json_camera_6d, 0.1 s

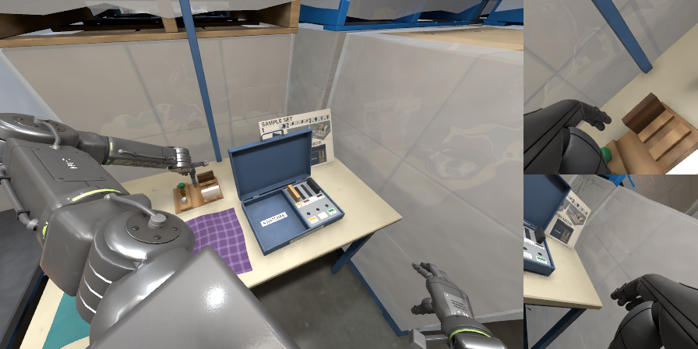R 373 273 420, 17 41 89, 36 -87 33, 81, tips 13 -10 103, 18 89 104, 3 90 105, -11 90 102, -24 88 86. L -297 14 759, 0 72 70, 41 64 -65, 81, tips 12 11 103, 20 -90 104, 5 -89 105, -8 -34 55, -18 -32 50. Base. Head 43 44. Camera 1492, 0 -72 -70
{"right": {"position": [0.373, 0.273, 0.420], "rotation": [-0.916, -0.266, 0.299, 0.362, -0.870, 0.335], "gripper": 0.081, "thumb": [0.013, -0.010, 0.103], "index": [0.018, 0.089, 0.104], "middle": [0.003, 0.090, 0.105], "ring": [-0.011, 0.090, 0.102], "little": [-0.024, 0.088, 0.086]}, "left": {"position": [-0.297, 0.014, 0.759], "rotation": [0.913, -0.287, 0.291, 0.409, 0.636, -0.654], "gripper": 0.081, "thumb": [0.012, 0.011, 0.103], "index": [0.020, -0.090, 0.104], "middle": [0.005, -0.089, 0.105], "ring": [-0.008, -0.034, 0.055], "little": [-0.018, -0.032, 0.050]}, "base": [0.000, 0.000, 0.000], "head": [0.751, 0.771]}

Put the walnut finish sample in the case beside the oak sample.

{"right": {"position": [0.374, 0.273, 0.420], "rotation": [-0.916, -0.267, 0.298, 0.362, -0.870, 0.334], "gripper": 0.081, "thumb": [0.013, -0.010, 0.103], "index": [0.018, 0.089, 0.104], "middle": [0.003, 0.090, 0.105], "ring": [-0.011, 0.090, 0.102], "little": [-0.024, 0.088, 0.086]}, "left": {"position": [-0.297, 0.014, 0.758], "rotation": [0.913, -0.287, 0.291, 0.409, 0.636, -0.654], "gripper": 0.081, "thumb": [0.012, 0.012, 0.103], "index": [0.020, -0.090, 0.104], "middle": [0.005, -0.089, 0.105], "ring": [-0.008, -0.034, 0.054], "little": [-0.018, -0.032, 0.050]}, "base": [0.000, 0.000, 0.000], "head": [0.757, 0.769]}
